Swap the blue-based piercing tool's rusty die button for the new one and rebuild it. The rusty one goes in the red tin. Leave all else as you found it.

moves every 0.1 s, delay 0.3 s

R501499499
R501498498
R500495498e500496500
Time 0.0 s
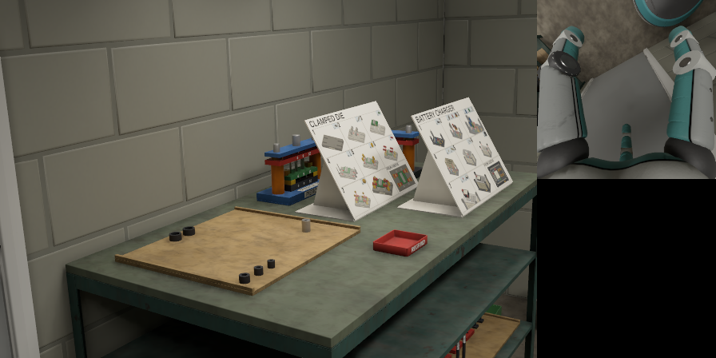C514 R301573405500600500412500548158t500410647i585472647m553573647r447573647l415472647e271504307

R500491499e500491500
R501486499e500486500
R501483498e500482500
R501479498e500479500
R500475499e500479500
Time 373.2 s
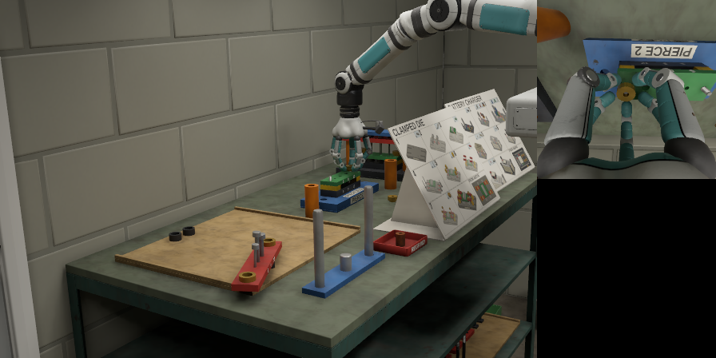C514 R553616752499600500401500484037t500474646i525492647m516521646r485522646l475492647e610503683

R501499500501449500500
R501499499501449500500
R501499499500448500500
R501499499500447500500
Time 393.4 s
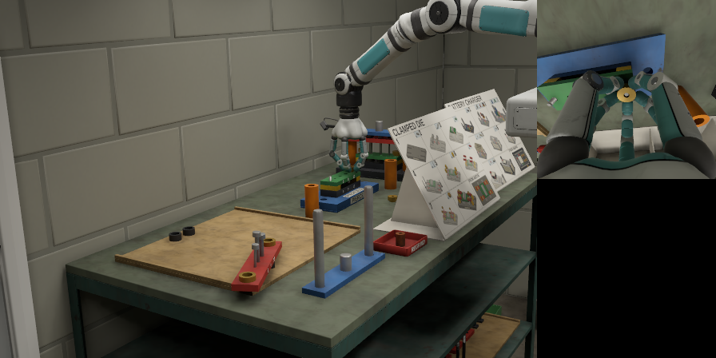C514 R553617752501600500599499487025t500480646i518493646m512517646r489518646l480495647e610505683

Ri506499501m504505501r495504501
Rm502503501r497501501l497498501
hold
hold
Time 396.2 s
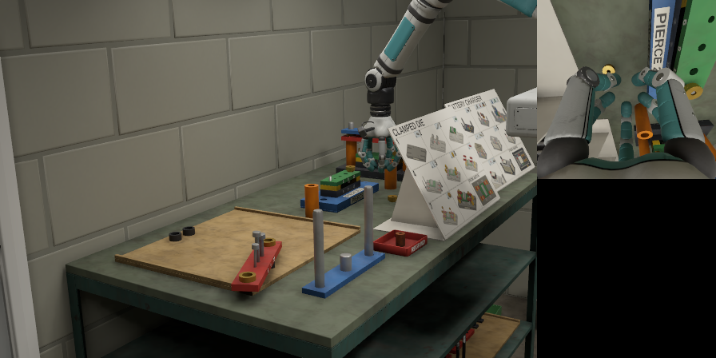C514 R574614731500600501498499600037t500474646i525492646m515522646r484521646l475492647e618477676

R505523495500480500500
R502516498500491500500
R501508500500497500500
hold
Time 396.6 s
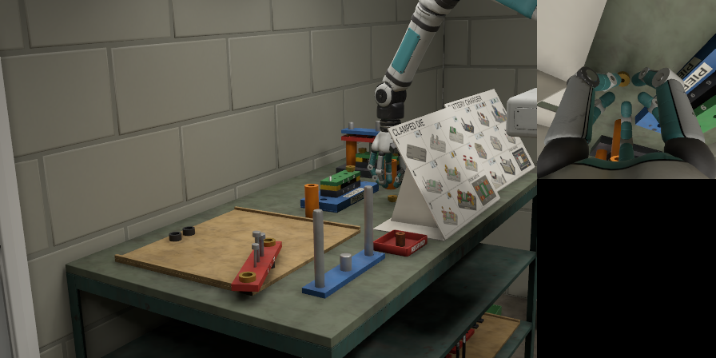C514 R579625726500600501444500583037t500474646i525492646m515522646r484521646l475492647e617479677

hold
hold
R503505501
R505511502499501500500
R505513502
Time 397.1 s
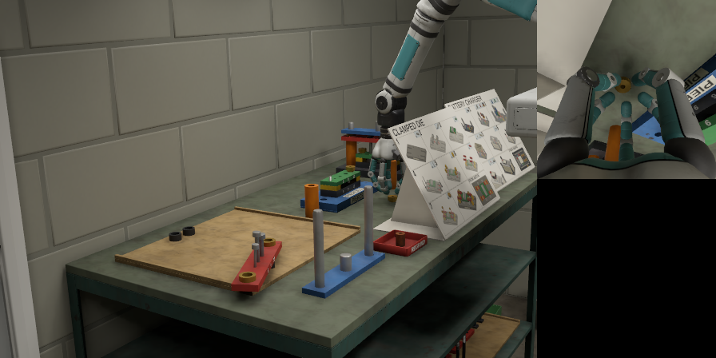C514 R579628726500600501440499580037t500474646i525492646m515522646r484521646l475492647e616482678

R503512501
R502507500
hold
hold
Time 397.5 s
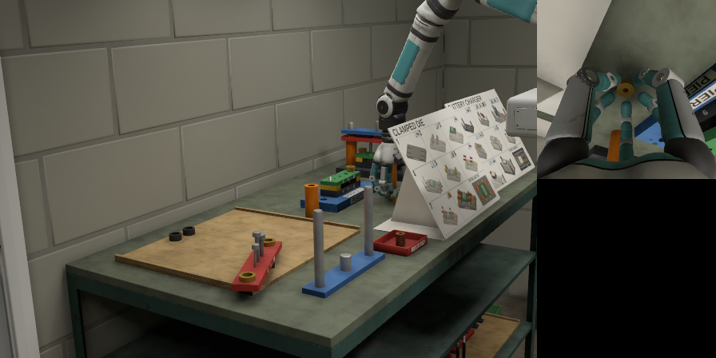C514 R580632727500600500441500581037t500474646i525492646m515522646r484521646l475492647e616485680

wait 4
R500499500
hold
hold
hold
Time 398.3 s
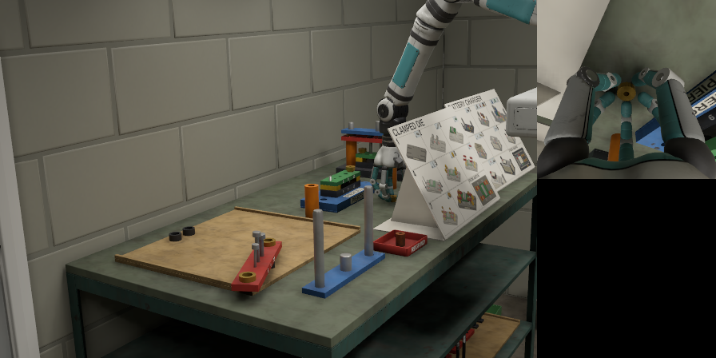C514 R581634727500600500441500581037t500474646i525492646m515522646r484521646l475492647e616487681

Rt500503500i498501500m499497500r502498500l503501500
Rt500505500i496501500m498496500r503497500l505501500
Rr503497500l505501500
Rt500505500i496501500m497496500r502496500l505501500
Rt500504500i496502500m497496500r502496500l505501500
Ri496502500r502496500
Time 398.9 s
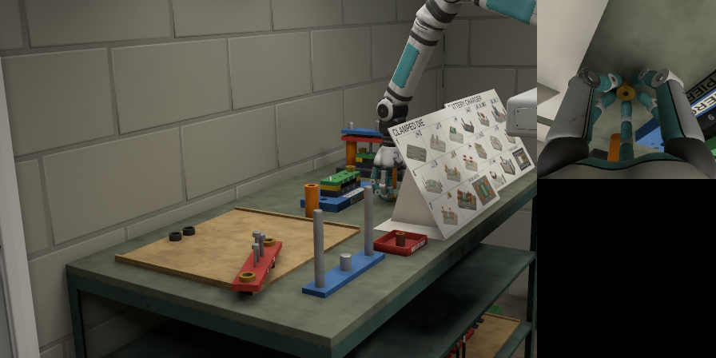C514 R581634727500600500441500581033t500476646i523492646m514520646r486520646l477493647e616487681

Rt500504497i494502497m496495496r504495496l507502496
Rt500510494i488504492m492489492r508489492l514505491
Rt500515491i482506488m488484488r512484488l519507487
Rt500512494i487505492m491487492r509487492l515506491
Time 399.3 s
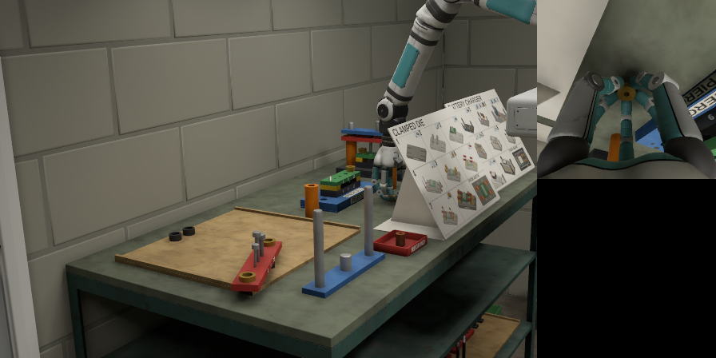C514 R581634727500600500441500581025t500480647i519494647m512516647r488517647l481494647e616487681

Rt500509496i491503495m493490494r506489494l512504493
Rt500508496
Ri491504495
hold
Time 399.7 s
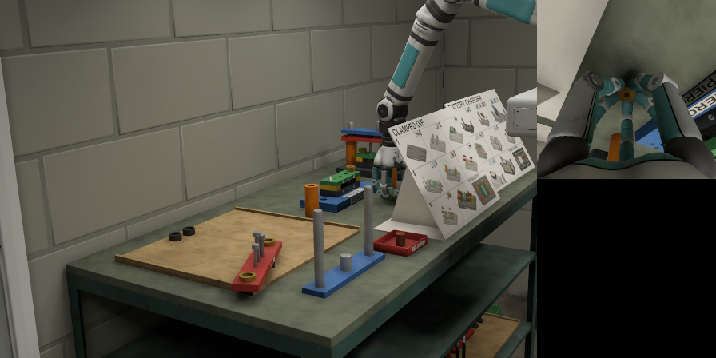C514 R581634727500600500441500581022t500482645i517494645m511515645r489517645l483495646e616487681

hold
hold
hold
hold
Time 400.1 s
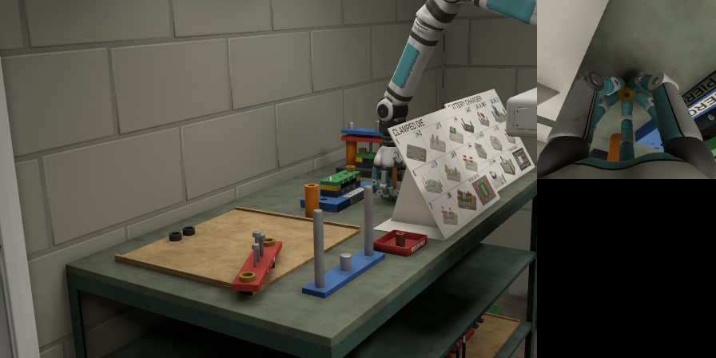C514 R581634727500600500441500581022t500481646i517494645m511515645r489516645l482494646e616487681

R500491499500496500500
R499483499500491500500
R496476499500480501500r505488493
R492473499500470500500
R485473500500461500500t500510495i490504495m493489493r506487493l514504493
R478476500500454500500t500511494i488505493m491487491r508486491l516505491
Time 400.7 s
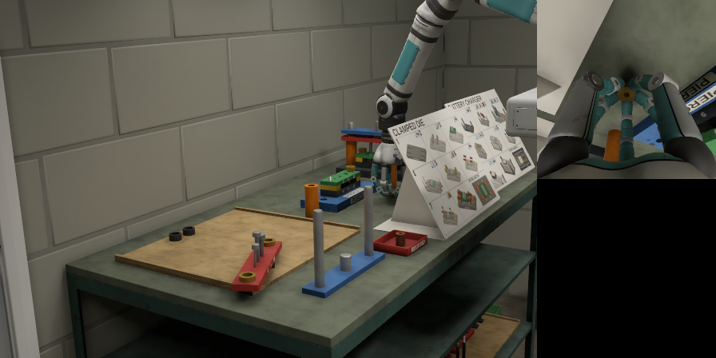C514 R580630727500600500436500577022t500481646i517494645m511515645r489516645l482494646e616484680

R475480499500451500500t500513493i486505492m490485490r509484490l517505490
R475483499500451500500i485506491r509483489l518506488
R475486499500451500500l518506489
R476487499500451500500
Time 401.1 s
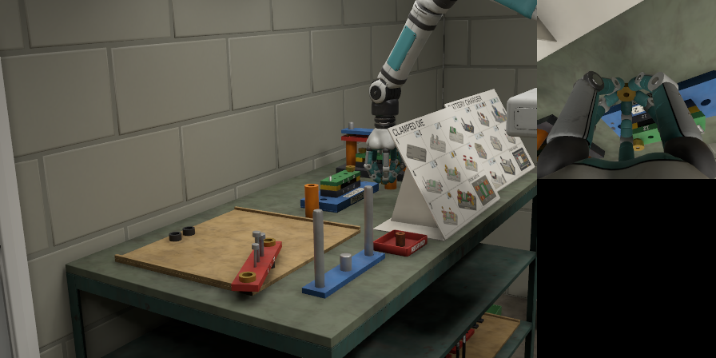C514 R574620727500600500405500531022t500481646i517494645m511515645r489516645l482494646e616479676

R476487499500450500500
R477486500500450501500
R477486499500451501500
R477486499500451500500
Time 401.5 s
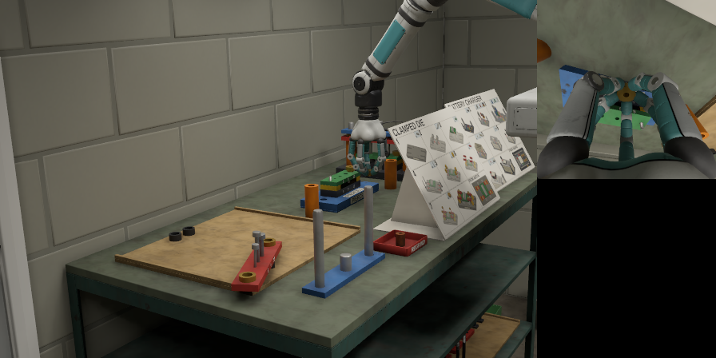C514 R562613727500600500409500458022t500481646i517494645m511515645r489516645l483494646e612479673

R475486499500450500500
R473486499500450500500
R472488500500452501500t500514492i486505492m491485490
R472493499500455501500
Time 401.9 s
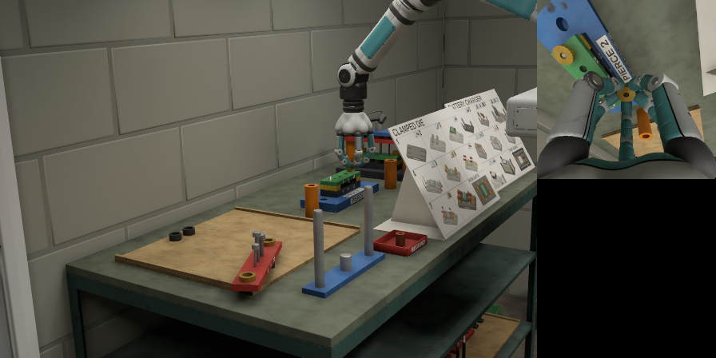C514 R552608726500600500462500407022t500481646i517494645m511515645r489516645l483494646e609481671

R479506499501462501500
R487518500501470500500
R495519500500482500500
R500514500500493501500
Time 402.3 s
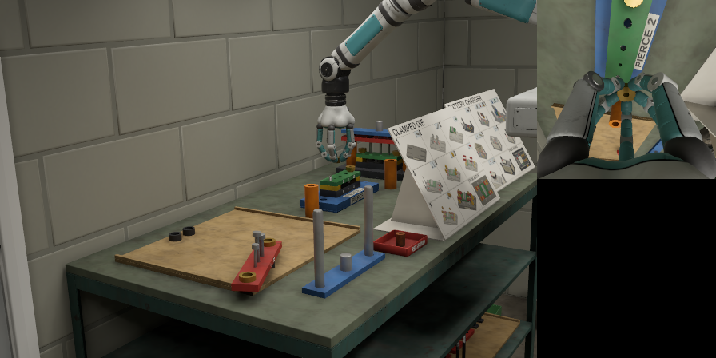C514 R539603726500600500533499406022t500481646i517494645m511515645r489516645l483494646e604486669

R502506500t500511494i489505494m493487492r507486492l515505491
R502502500t500509495i492504496m494490494r505488494l512504493
hold
Rm494490494
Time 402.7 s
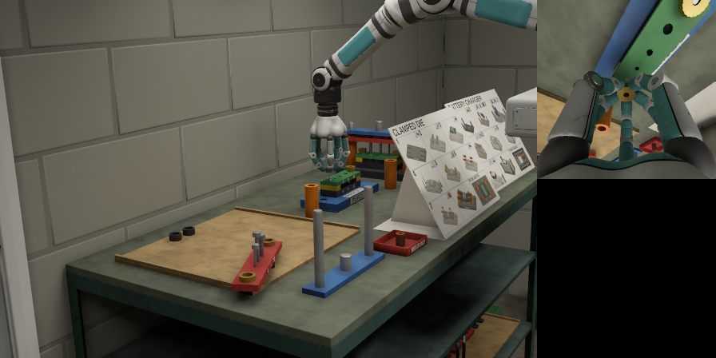C514 R535611726500600500559500420022t500481646i517494645m511515645r489516645l483494646e601493670

hold
R502500499
R503502499500500499500
R503501499
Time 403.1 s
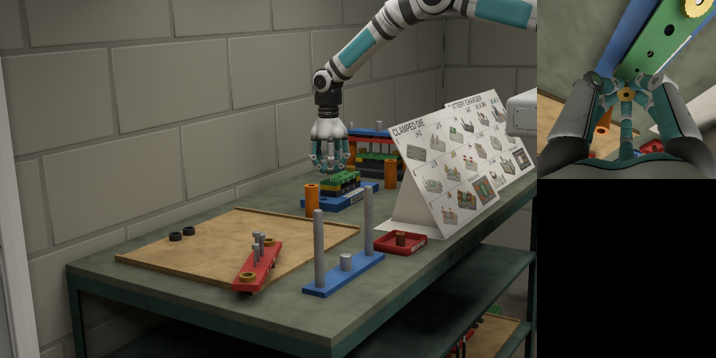C514 R535612726500600500559500419022t500481646i517494645m511515645r488516645l482494646e601494670

hold
hold
hold
hold
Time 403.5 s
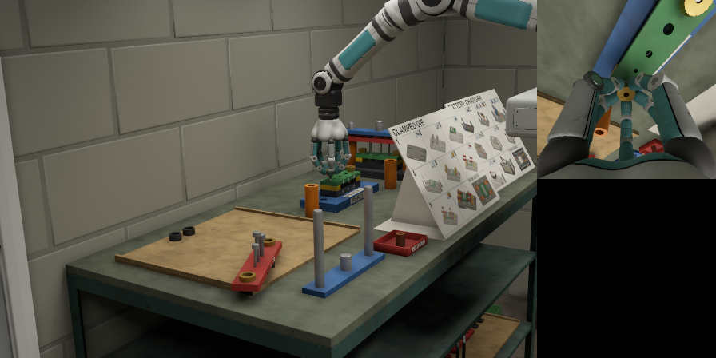C514 R536612726501600500559500419022t500481646i517494645m511515645r488516645l482494646e601494670

R501499500
R501500500
R501502500499500501500
R502503500
R502504500500500501500
R501504499
hold
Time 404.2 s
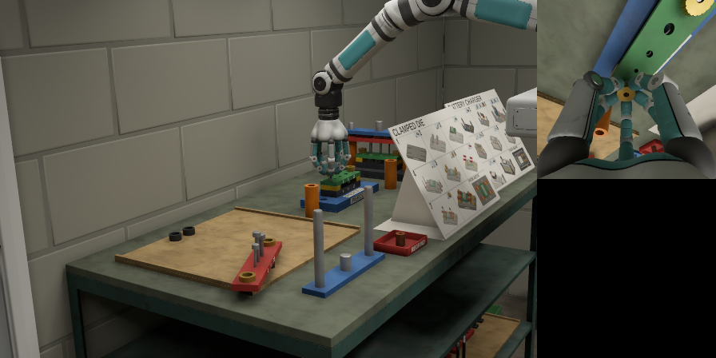C514 R536613726500600500559499419022t500481646i517494645m511515645r488516645l482494646e601495670

hold
hold
R501501499
R501503499
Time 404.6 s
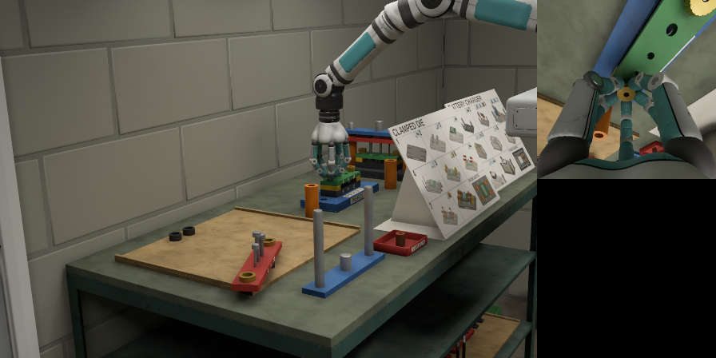C514 R536615726500600500559500419022t500481646i517494645m511515645r488516645l482494646e601495671

R501503499t500511494i491504495r506487493l513505493
Rt500513493i489504493m493488492r507486491l515506491
Rt500514492i487505492m491486491r508484490l517506490
Rt500515492i486505492m491485490r509483489l518506489
hold
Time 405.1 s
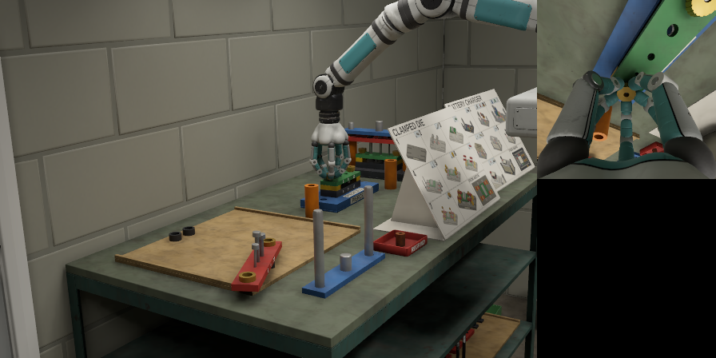C514 R536615726500600500559500419022t500481646i518494645m511515645r489515645l483494645e601496671

R502501499500502500500t500514492
R502501499500504500500
R501501499499504500500
R501501499499505500500
R501501499500510500500
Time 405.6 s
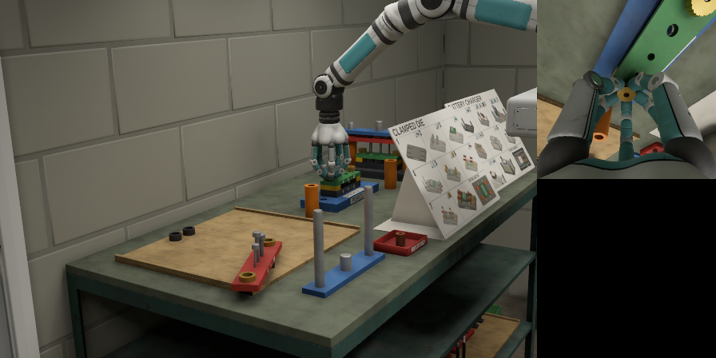C514 R536615726499600500558500419022t500481645i517494645m511515645r489515645l483494645e601496671

R501501499500516500500
R502501499500530500500
R502501499500544500500i487507493m490487491r507482490l518505490
R501501499499550500500
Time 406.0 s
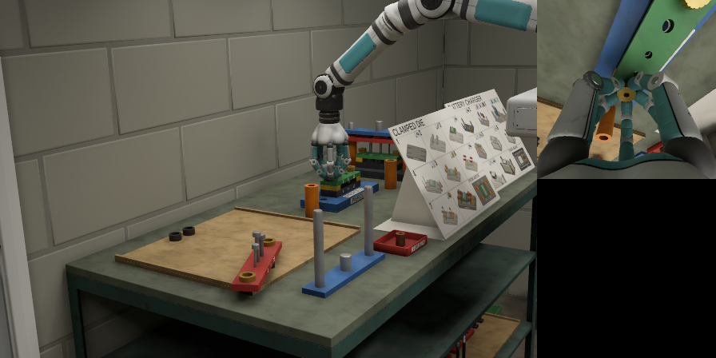C514 R536615726499600500550500413022t500481645i517493645m512514645r489516645l483494645e601496671

R501501499499552500500
R502501499500552499500
R502501499500551499500
R501501499499551500500
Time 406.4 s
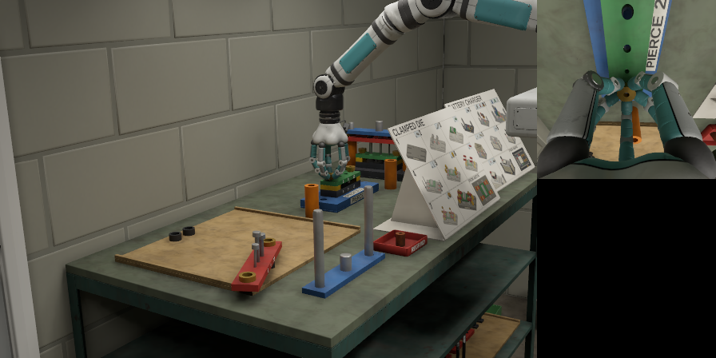C514 R536615726499600500495500400022t500481645i517493645m512514645r489515645l483494645e601496671

R501501499499552500500
R502501499500552500500
R502501499500552500500
R501501499499551500500i487507492m490487491r508482489l518504489
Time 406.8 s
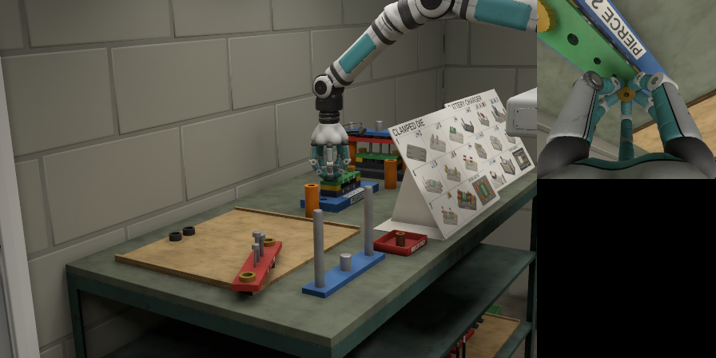C514 R536615726500600500427500431022t500481645i517494645m511514645r489515645l483494645e601496671

R501501499499551500500
R502501499500552500500
R502501499500553500500
R502501499499554500500
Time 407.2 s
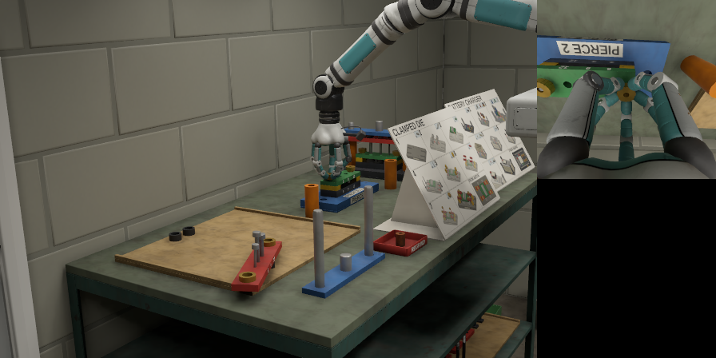C514 R536615726500600500400500501022t500481645i517494645m511515645r489515645l483494646e601496671

R502501499499555500500
R502501499500554500500
R502501499500554500500
R502501499499554500500
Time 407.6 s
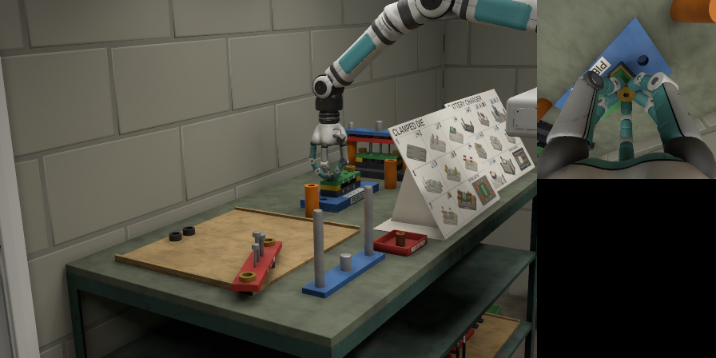C514 R536615726500600500430500572022t500481645i517494645m511515645r489515645l483494645e601496671

R502501499499554500500
R502501499500554500500
R502501499500554500500
R502501499500554500500
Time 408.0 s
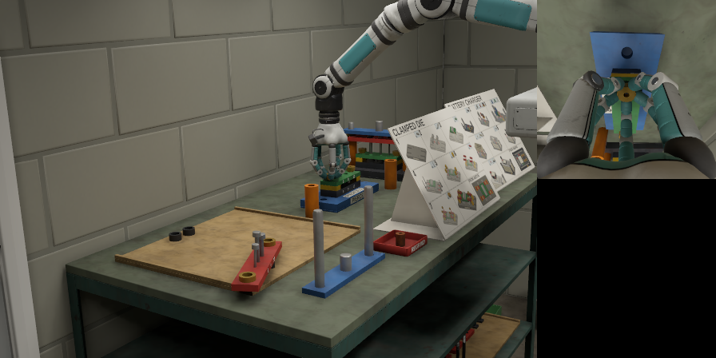C514 R536615726500600500503500600022t500481645i517494645m511515645r489515645l483494645e601496671

R502501499499554500500
R502501499499554500500
R502501499500554500500
R502501499500554500500
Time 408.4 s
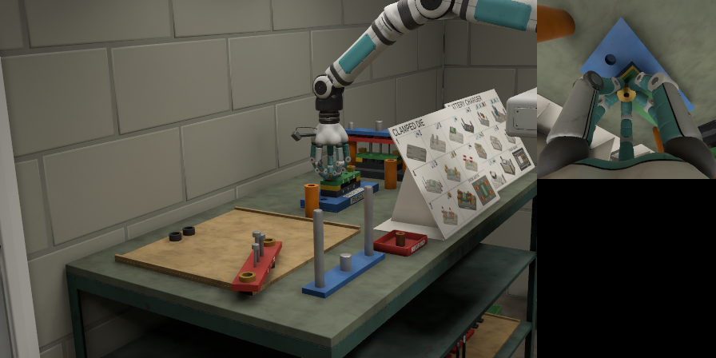C514 R536616726500600500574500567022t500481645i517494645m511515645r489515645l483494645e601496671

R502501499500554500500
R502501499500544499500
R501501498500523500500
R501501498500507500500i487506493m492486491r508482488l518506489
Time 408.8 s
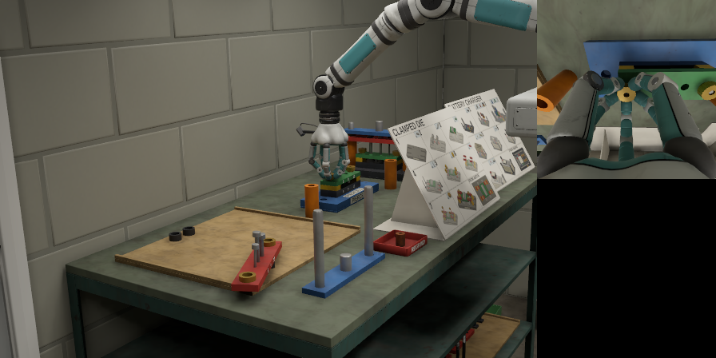C514 R536616726499600500600501493022t500481645i517494645m511515645r489515645l483494645e601496671

R502501499
hold
R501499500
hold
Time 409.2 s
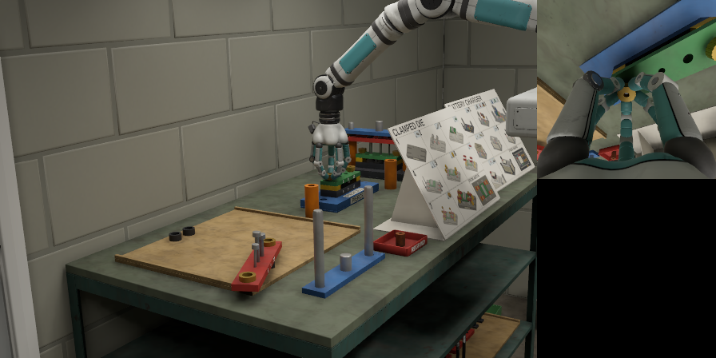C514 R536616726499600500589500454022t500481645i517494645m511515645r489515645l483494645e601496671

hold
hold
R501500499500498500500t500510495i491504496m494491495r505488494l512504494
R501501499500496500500t500502499i498501499m499498499r501497499l503501499
R502501499499495500500t500499500i501500500m501500500r500501500l499500500
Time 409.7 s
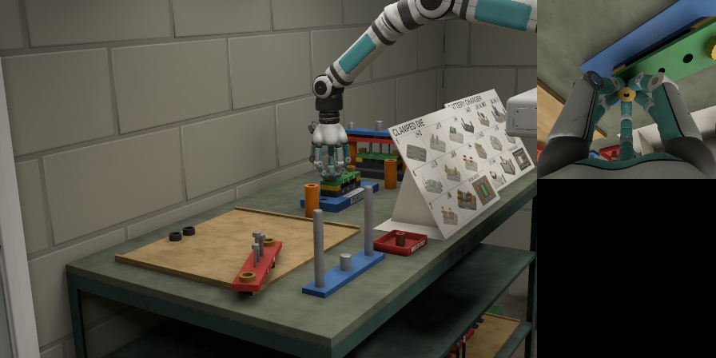C514 R536616726500600500589500454022t500481645i517494645m511515645r489515645l483494645e601496671

R502502498499494500500m501500500
R502502499500491500500t500499500r500500499
R501500499500484500500i500500499m500500499r499501500l499500500
R501498499500469500500t500497499i503499499m502502499r497503500l496499500
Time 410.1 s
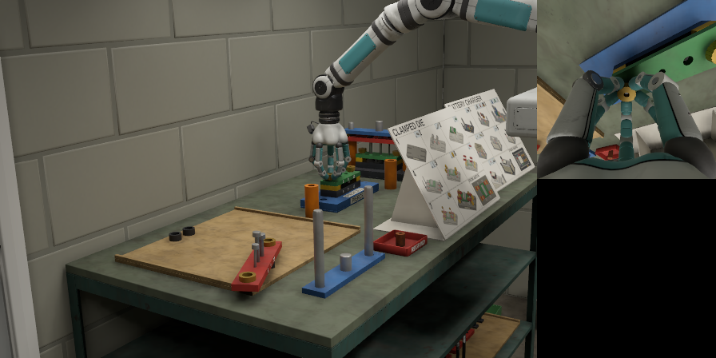C514 R536615726500600500591500458024t500480646i519494646m512516646r488516646l482493646e601496671

R501498500500454501500m502502499r498502500
R501498500500448501500i502498500m502502500l498499500
R502499500500447500500m501501500
R502499500500446500500t500499501i501499501m501501501r499501501l498500500
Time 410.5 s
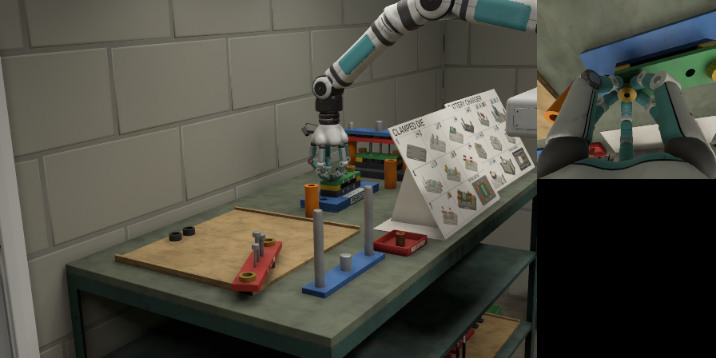C514 R536616726500600499599500485028t500478646i521494645m513518645r487517645l480493646e601497671

R501499500500446500500t500498501i502500501m501502501r499502501
R501498500500447501500t500498501i502500501l497500501
R501498500500447501500r499502501
R502498500500447500500m501501501
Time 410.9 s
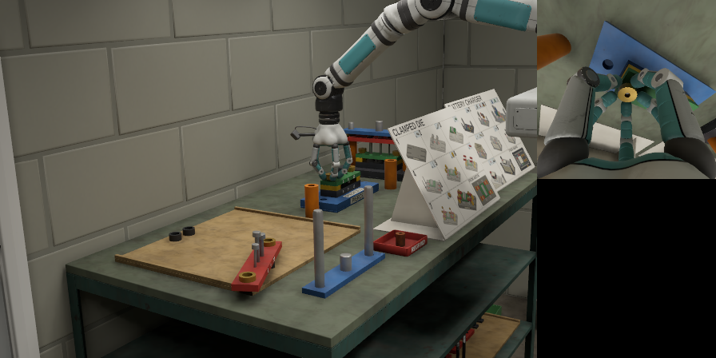C514 R536616726500600499580500560032t500476645i523492645m514519645r486519645l478492646e601496671

R501499500500447500500
R501499500500447500500
R501499500500447501500
R501499499500447501500
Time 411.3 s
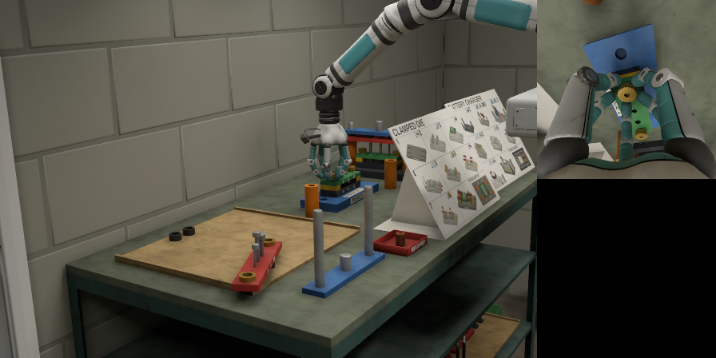C514 R536616726500600499512501599036t500474646i524492646m515521646r485521646l476492646e601496671

R502499499501446500500
R502499500501446500500
R501499500500447500500
R501499500500447500500
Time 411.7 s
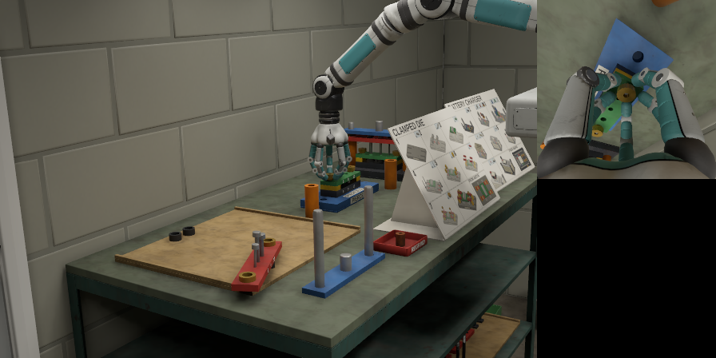C514 R536616726500600499437500578036t500474646i524492646m516521647r485521646l475492647e601496671

R501499500500447500500
R501499500500448500500
R501499500500449500500
R502499499500449501500
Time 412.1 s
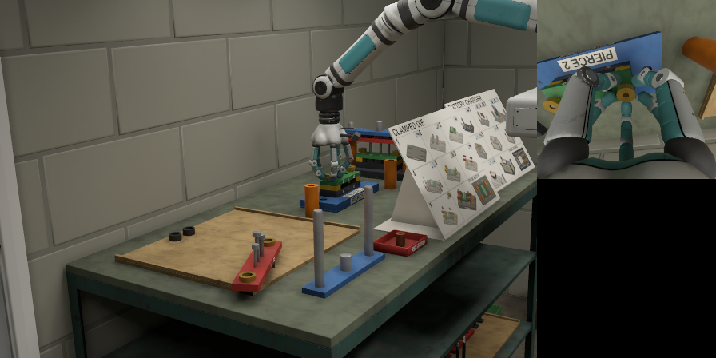C514 R536616726500600500400500508036t500474646i524492646m516521647r485521646l475492647e601496671

R502499499500449501500
R501499500501449500500
R501499500501449500500
R501499500500450500500
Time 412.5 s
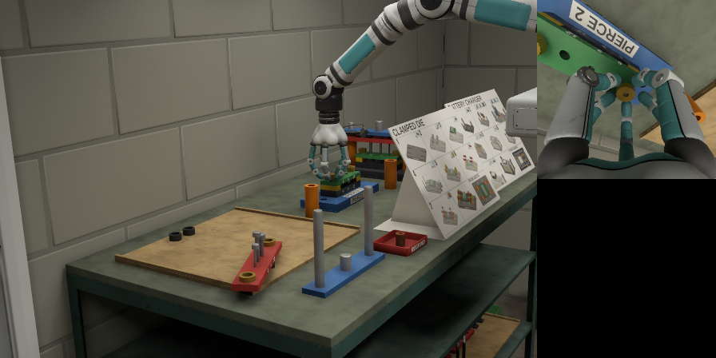C514 R536616726500600500423499436036t500474646i524492646m516521647r485521646l475492647e601496671

R502499500500450500500
R501499500500449500500
R501499500500447501500
R501499500500460501500
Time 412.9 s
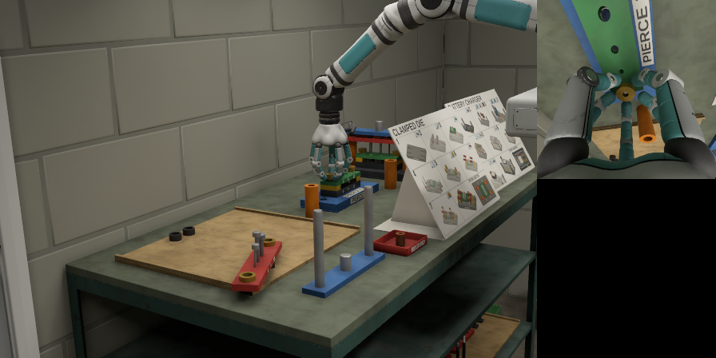C514 R536616726500600500489500401036t500474646i524492646m516521647r485521646l475492647e601496671

R502499500500482500500
hold
hold
Rm499500500
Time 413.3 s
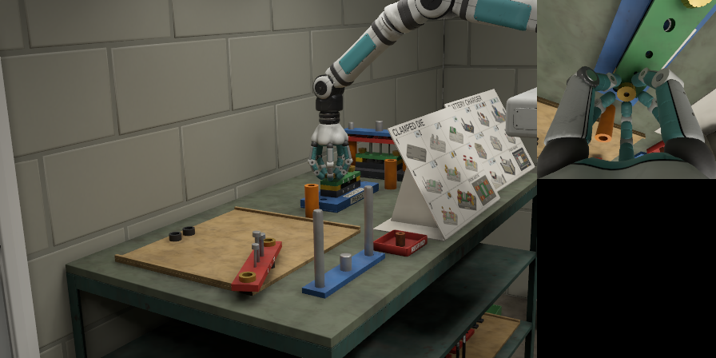C514 R536616726499600499557500418036t500474646i524492646m516521647r485521646l475492647e601496671

R501499500500502500500t500503500i497501500m497497500r502497500l504501500
R501499500500504500500t500504500i496501500m497496500r503496500l505501500
R501499500500505500500t500504500m497496500r503496500
R501499500500506500500t500504500i496501500m497495500r503496500l505502500
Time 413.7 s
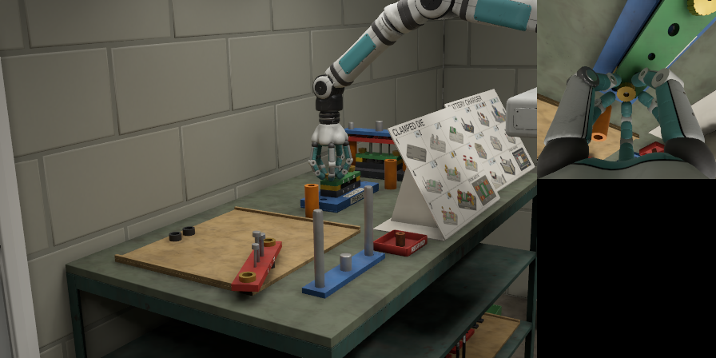C514 R536616726500600499559500419036t500474646i524492646m515521647r485521647l475492647e601496671

R501499500500510500500t500504501i496501501r502497500
R501499500500516500500t500501499i498501499m498497498r502498498l503501498
R501499500500530500500t500509495i487504492m491488491r508489492l514504492
R501499500500544500500t500517489i477508484m484479483r514480484l524507484
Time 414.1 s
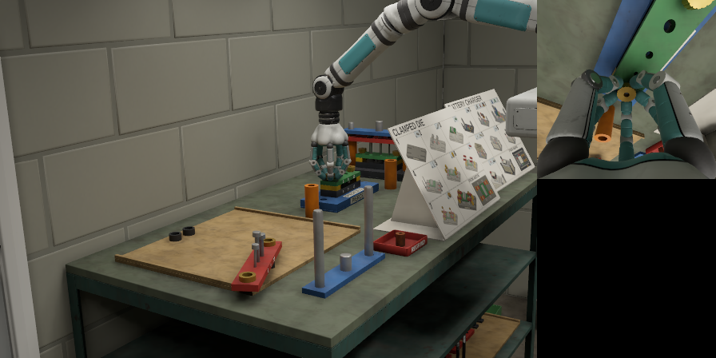C514 R536616726500600499552499415026t500479646i520493646m512517647r488516647l481494647e601496671

R501498500500550500500t500521487i473510480m481476479r517476480l528509479
R501497500500551500500r516477481
R502497500500551500500t500519488r515477482l527509481
R502497500500551500500m483476480l526509481
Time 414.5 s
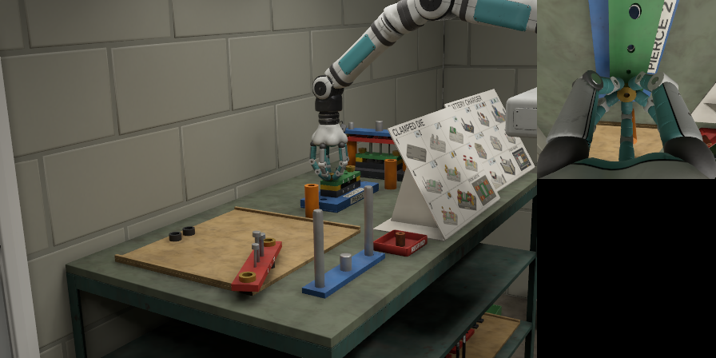C514 R535616726500600499503499400021t500481645i518494645m511515646r490514645l483494645e601497671

R502497500500551500500
R502497499500551500500
R501497499500550500500
R501497499500550500500
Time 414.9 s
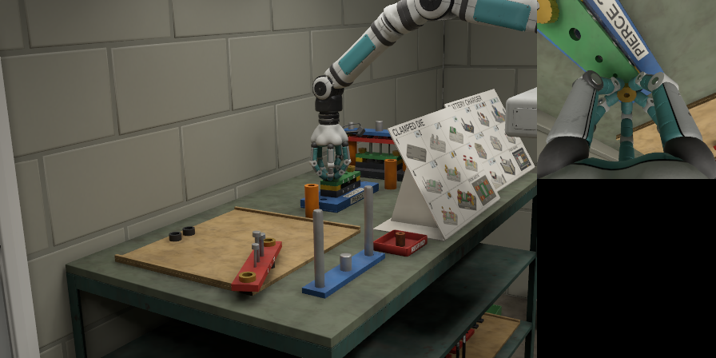C514 R535616726500600500433500426020t500481645i518494645m510515645r490514645l484494645e601496671

R501497499500551500500i473509481m484475480l526510481
R501497499500551500500
R501497499500551500500
R501497499499551500500
